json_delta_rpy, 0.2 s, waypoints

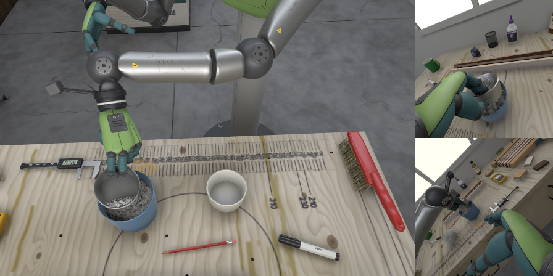R 528 -114 222, -9 92 -38, 96 -1 -27, 96, tips 15 -12 123, 21 106 124, 4 106 125, -13 107 122, -28 104 102. L 758 132 138, 32 -2 -95, -34 -94 -9, 0, tips 14 -44 121, 24 -55 124, 6 -57 124, -10 -43 56, -22 -42 51. Camera 852 516 696, -43 -40 -81, -66 75 -3

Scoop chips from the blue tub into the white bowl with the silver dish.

{"right": {"position": {"x": 0.1, "y": 0.2, "z": 0.2}}, "left": {"position": {"x": -4.4, "y": 0.5, "z": 14.3}, "rotation": {"roll": 7.5, "pitch": -1.3, "yaw": -5.9}, "thumb": {"thumb_x": -0.8, "thumb_y": -25.9, "thumb_z": -14.0}, "index": {"index_x": -4.1, "index_y": 16.3, "index_z": -8.2}, "middle": {"middle_x": -0.8, "middle_y": 15.0, "middle_z": -8.6}, "ring": {"ring_x": -0.3, "ring_y": 0.5, "ring_z": 0.1}, "little": {"little_x": 0.7, "little_y": 0.9, "little_z": 0.7}}}
